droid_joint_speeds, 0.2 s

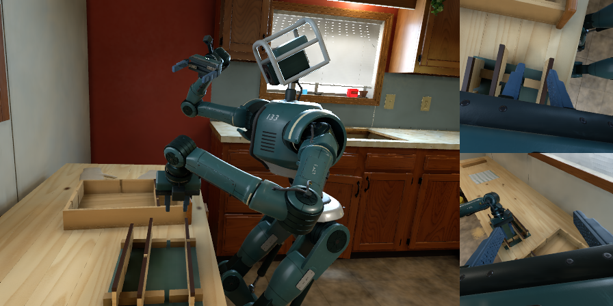R joints 94 45 -30 130 -96 85 29, 366 -99 1260, 70 63 -33, 71 -66 24, 110. L joints 57 49 -47 101 -84 92 -53, 451 180 898, -7 -49 -87, -99 14 -1, 36. Torso joints 314. Base. Camera 612 1033 1250, -33 -92 -22, -94 33 6

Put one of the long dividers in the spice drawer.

[0.00, 0.00, 0.00, 0.00, 0.00, 0.00, 0.00, 0.00, -0.13, 0.47, 0.18, -0.17, 0.25, 0.15, -0.59, 0.67, 0.000, 0.000, 0.000, 0.00]
